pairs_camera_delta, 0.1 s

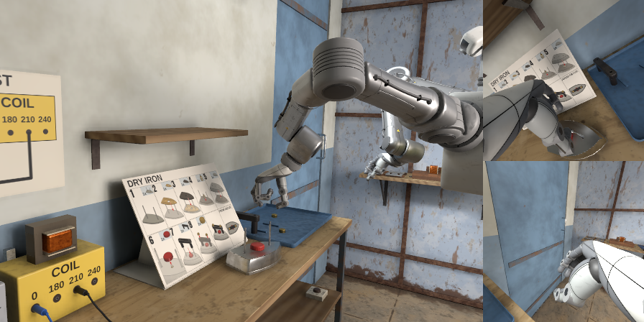R 536 58 1528, -50 72 48, 28 -39 88, 32, tips 15 27 134, 26 75 135, 7 75 136, -11 43 71. L 86 141 1120, -3 99 13, 94 7 -33, 24, tips 15 -23 122, 17 -79 124, 7 -47 80, -11 -43 72. Base. Camera 448, 3 -99 -13

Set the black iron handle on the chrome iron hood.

R: position x=+0 y=+0 z=+0 grip=+1 thumb thumb_x=+0 thumb_y=+0 thumb_z=+0 index index_x=+0 index_y=+0 index_z=+0 ring ring_x=+0 ring_y=+0 ring_z=+0 | L: position x=+13 y=-2 z=+18 rotation rx=-0.1 ry=-9.0 rz=-0.9 grip=-1 thumb thumb_x=+0 thumb_y=-1 thumb_z=+0 index index_x=+0 index_y=+0 index_z=+0 middle middle_x=+0 middle_y=+0 middle_z=+0 ring ring_x=+0 ring_y=+0 ring_z=+0 | base forward=+0 left=+0 turn_left=+0.0
